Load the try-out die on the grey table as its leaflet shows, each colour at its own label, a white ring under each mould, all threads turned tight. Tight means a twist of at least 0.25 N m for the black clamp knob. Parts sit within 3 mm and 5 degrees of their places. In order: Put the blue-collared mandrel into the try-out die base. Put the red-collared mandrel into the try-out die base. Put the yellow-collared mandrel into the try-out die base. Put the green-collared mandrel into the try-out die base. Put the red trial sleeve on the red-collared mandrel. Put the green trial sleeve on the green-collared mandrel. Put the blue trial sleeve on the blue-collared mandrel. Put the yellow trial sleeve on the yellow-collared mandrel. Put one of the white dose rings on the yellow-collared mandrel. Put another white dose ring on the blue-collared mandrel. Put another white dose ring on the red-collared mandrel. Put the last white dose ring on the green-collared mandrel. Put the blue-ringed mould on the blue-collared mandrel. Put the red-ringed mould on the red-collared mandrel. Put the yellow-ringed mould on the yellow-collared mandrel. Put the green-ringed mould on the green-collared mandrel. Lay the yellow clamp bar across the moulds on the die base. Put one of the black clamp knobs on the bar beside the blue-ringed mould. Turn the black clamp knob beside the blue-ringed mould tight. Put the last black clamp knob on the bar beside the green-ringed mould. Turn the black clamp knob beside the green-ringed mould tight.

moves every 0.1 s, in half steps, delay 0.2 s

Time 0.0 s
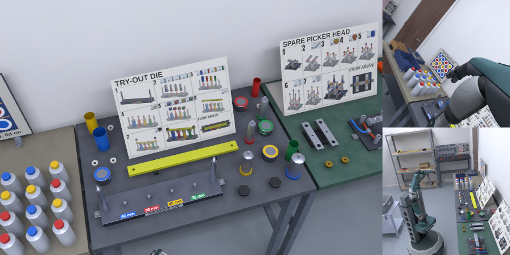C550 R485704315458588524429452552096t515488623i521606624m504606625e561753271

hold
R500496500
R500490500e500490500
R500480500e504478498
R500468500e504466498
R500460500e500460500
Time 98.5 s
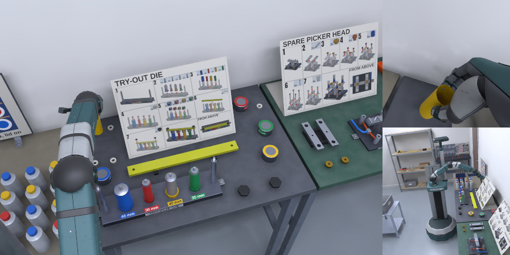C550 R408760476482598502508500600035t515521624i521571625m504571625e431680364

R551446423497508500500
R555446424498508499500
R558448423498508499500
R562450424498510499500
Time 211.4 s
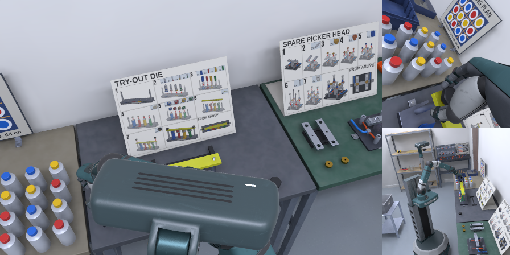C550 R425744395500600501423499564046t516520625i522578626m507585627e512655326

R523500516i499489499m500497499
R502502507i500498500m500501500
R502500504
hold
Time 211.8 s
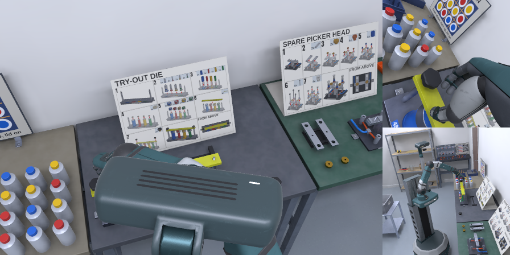C550 R434744402501600500428500569038t516519625i521573625m504572625e515655329

R501498498m500501500
R483500512
R457500535
R446502523500496500500
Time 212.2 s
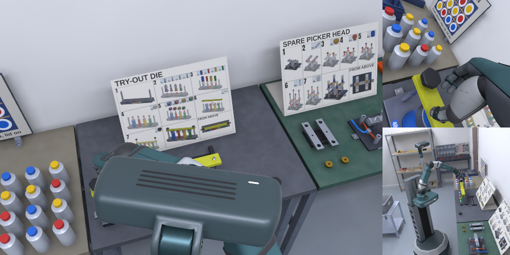C550 R434744403501600500428500569040t515519625i521574625m504574625e515655329

R447502476500490500500
R451498443502486501500
R444498433502486501500
R461498436500490503500t510509500
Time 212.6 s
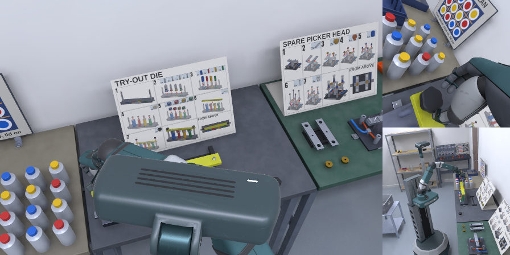C550 R423744403501600500424501565044t507515624i521574625m504575625e509660332

R513502444500494500500t506509499
R554498474500502500500t501503500
R557496522499510502500t499500500
R552502557498516499500
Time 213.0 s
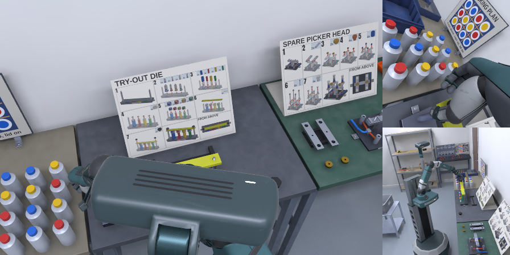C550 R421744390501600501420500560039t517520624i521574625m504575625e509657327

R567504571498518499500t499499500m498489498
R552502564498514499500t500496500i499499499m498490498
R495500552t500496500i498492499m500499499
R450502524500496500500i499499500m500503500
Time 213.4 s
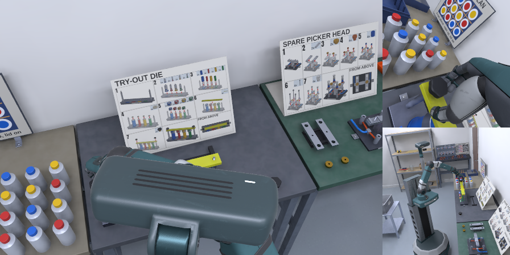C550 R431744401500600500427500568044t515519624i522581626m504575625e514655328

R447504483500490500500m500503501
R457498451500488500500i500501500
R452496439502486501500
R466500443502490501500t506505500
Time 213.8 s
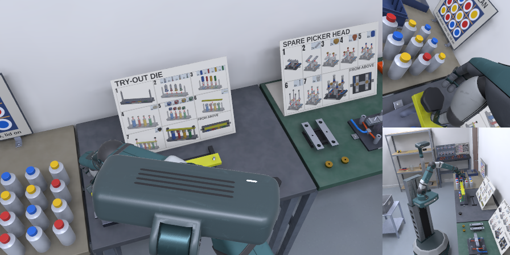C550 R423744402501600500424501565050t511513624i521577625m504578625e509659332

R513502452t503504500
R547498476500502500500t500501500
R551496520500508500500
R546502552498514499500
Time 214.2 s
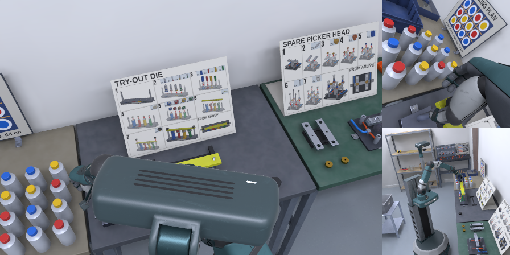C550 R420745392500600500420500561047t516516624i521578625m504578626e510657327

R556502565498516499500m498491498
R540500559500512500500i499496500m499490498
R493500551500506500500i499492500m500497499
R459502523498498499500i500498500m500501500
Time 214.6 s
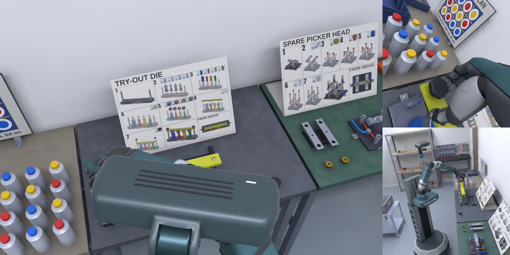C550 R431744401500600500426500568049t515516624i522582625m504578625e513656328

R452502483500492500500m500502501
R459498452502488501500
R453498440502486501500
R466500443500490500500t508505500
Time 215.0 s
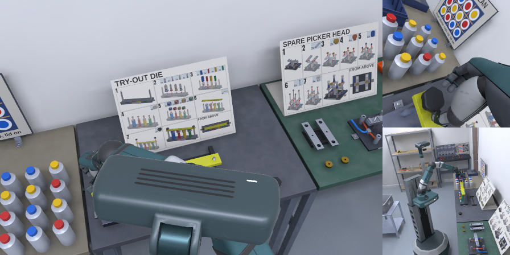C550 R423744402501600500424500565049t509513624i521577625m504578625e509659332

R513502452t504504500
R547498479500502500500t501501500
R551496520500508500500t499500500
R546502549498514499500
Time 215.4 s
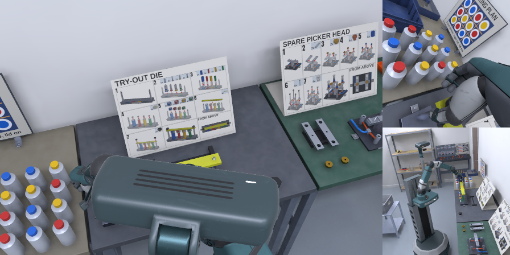C550 R422744391500600500421500561047t516516624i521578625m504578625e509657327

R558502566500516500500m498492498
R542500563500514500500m498489498
R498500554i498492500m499496499
R459502526500498500500m500500501
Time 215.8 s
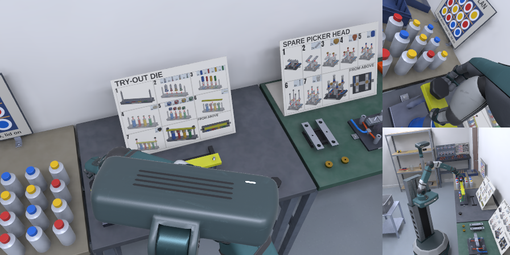C550 R431744401500600500426500567049t515516624i522583625m505578625e513656328

R452502483500492500500m500502501
R457498451500488500500
R452496439502486501500i500501500
R468500444500490500500t506505501
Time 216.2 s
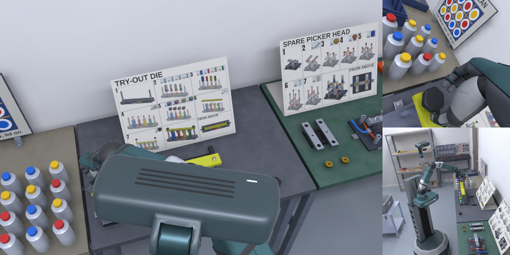C550 R423745402501600500425501566049t510513624i521577625m504577626e509659332

R513502452
R546498478500502500500t501501500
R551496520502508501500
R547502550500514500500t499499500
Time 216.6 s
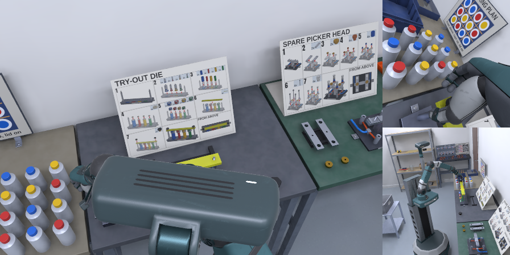C550 R421744391500600500421500561046t516516625i521578625m504578626e509657327

R558502566498516499500m498492499
R546500554500508497500t500504500i499495500m499497499
R508498532505494494500t500510499i498487499m500501499
R479500511509484492500t500499500i500499500m500499500
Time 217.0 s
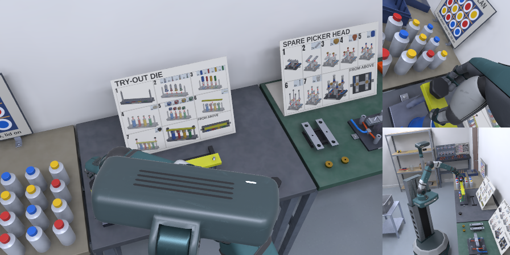C550 R431744401501600500426500567050t515516625i522582626m504579626e513656328

R480500497511480493500i500502500
R489498489512478492500
R490498484512476492500
R487500484512478492500
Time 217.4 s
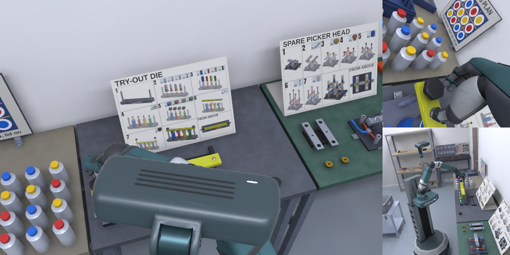C550 R428744402505600507418500558046t515517625i521578625m504579626e512657330

R490500487512478494500
R494500488512480494500
R493500489512480494500
R495502491512482494500
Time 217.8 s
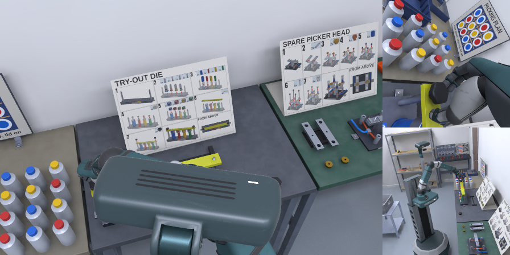C550 R426744400509598518410500543047t515516625i521578625m504578626e511657329

R498500493514482496500
R499498494514482496500
R499500494512484497500
R498502496510488497500
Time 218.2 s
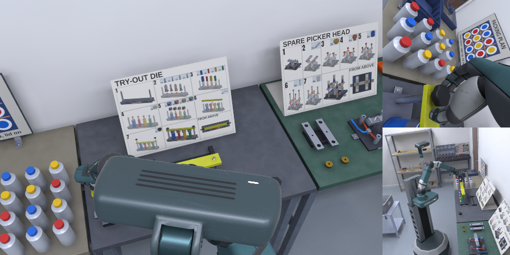C550 R425744399509595529404500529047t515516625i521578625m504578626e511656327

hold
hold
R498500499t500501500i500499500m500499500
R497500500t500507499i500496499m500497499
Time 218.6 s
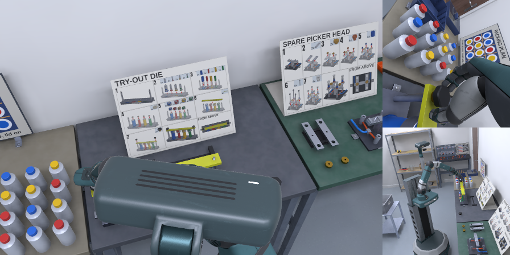C550 R425744398508593535403500522047t515516625i521578625m504578626e512656327

R497500500t500505500i500495500m500495500
Rt500505500i500495500m500495500
Rt500504500i500496500m500495500
Rt500499500i500501500m500495500
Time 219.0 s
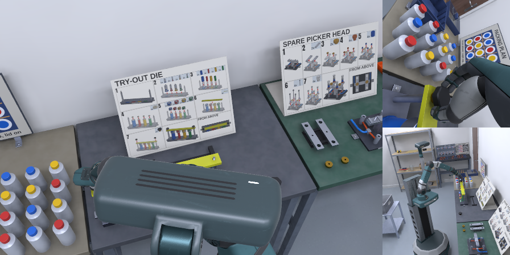C550 R424744398508593535403500523039t515520624i521574625m504574625e511656327

Rt500502500i500499500m500499500
Rt501518496i500489498m500495498
Rt503532490i499480495m500491497
R500498500499502502500t504538485i499476492m500487495
R500498503492510504500
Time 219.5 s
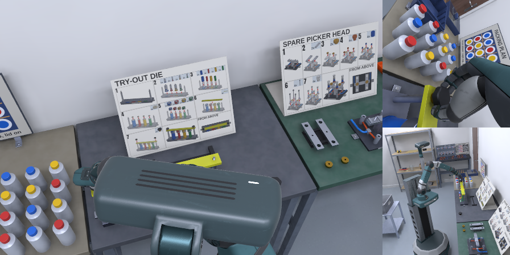C550 R424744398508593535403500523034t515522624i521572625m504571625e511656327

R499498504483520505500t504537485i499475492m500486495
R501498506481524505500
R501498506481526508500
R502498507483526509500
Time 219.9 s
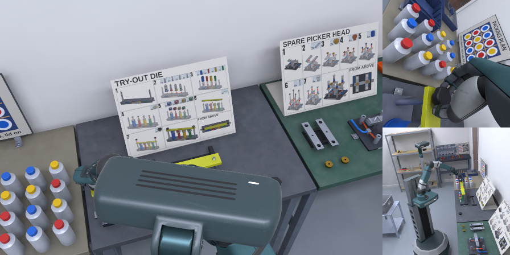C550 R424744398509596526405500532032t513523624i522570625m504571625e511657327

R505496507483526509500t509538485i498478493
R505496507483528509500
R505498507484528510500
R507498508484528510500t513538485i498477492
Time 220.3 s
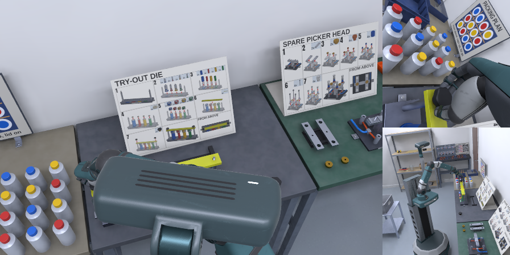C550 R424744398507599513412500548032t509524624i522570625m503571625e510657329

R507498508486528512500
R507498508484528513500
R508498506486528514500t515538485
R508498506486528514500
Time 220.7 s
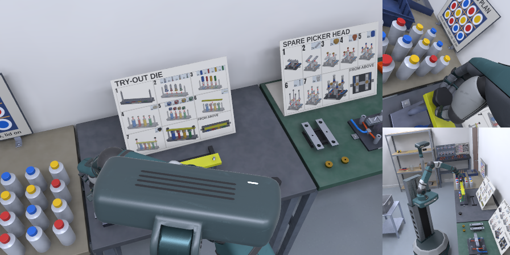C550 R424744398499600499425500566031t508524624i523569625m503570624e510657329

R508498506488530516500
R508498506488530516500t517538485i497477492
R511500506489528517500
R511500506489528520500
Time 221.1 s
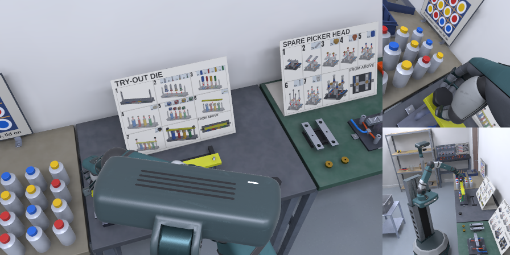C550 R424744398488599491440500580031t508524624i524569625m503571624e511657329

R511500506491526518500t519538484i496476491
R509500505493518512500
hold
hold
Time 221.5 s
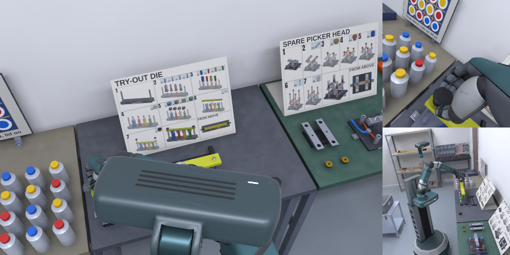C550 R424744398475596487453500588031t508525623i524570625m503571625e513656328

Rt515529490i497481493m501489497
Rt506510498i498493498m500496499
Rt500499500i500501500m500501500
Rt500497500i500503500m500503500
R506500505t500495500i500504500m500505500
Rt504491500i498506499m500507500
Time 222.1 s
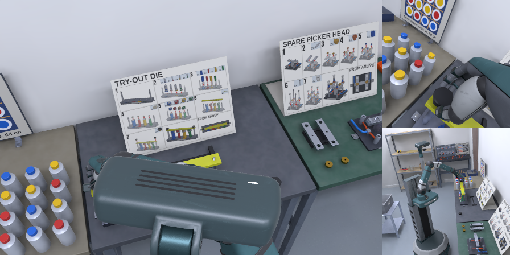C550 R424744398473595487456500590033t508524623i524572626m503573625e513656328

Rt505494501i498504500m500502501
Rt505498501i498501500m501499501
R500500500501498498500t503499500i499501500m501500500
R500500497503490492500t502499500
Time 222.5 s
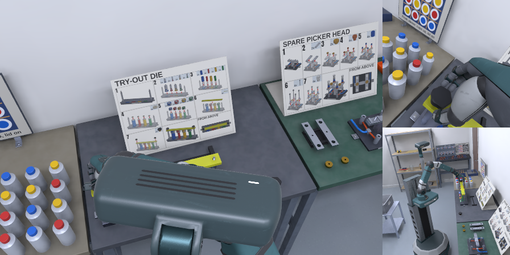C550 R425744399472595487457500590047t511516624i523577625m503579625e514656328

R498498496508480486500i499501500m500501500
R497498498510476485500
R496500499510476485500
R497500498510476485500
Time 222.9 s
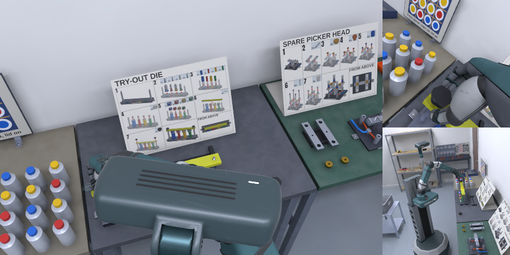C550 R425744399479597488450500587048t514515624i522578625m504578625e513656328

R497498498511476486500
R497498498511476486500
R497498498511476486500
R497500498513474487500
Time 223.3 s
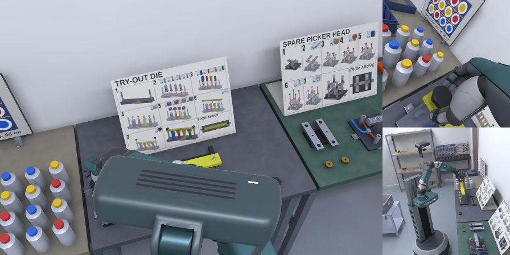C550 R425744398492599493435500576048t515515624i521578625m504578625e512657329

R498500496514474488500
R498500496513476490500
R498500496513476490500
R498500496515476491500
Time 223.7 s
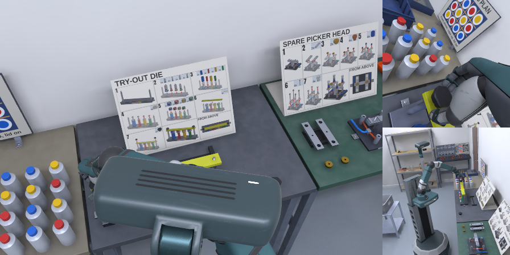C550 R425744398502600503421500562048t515515624i521578625m504578625e511657329

R498500496515478491500
R500500497509486495500
hold
hold
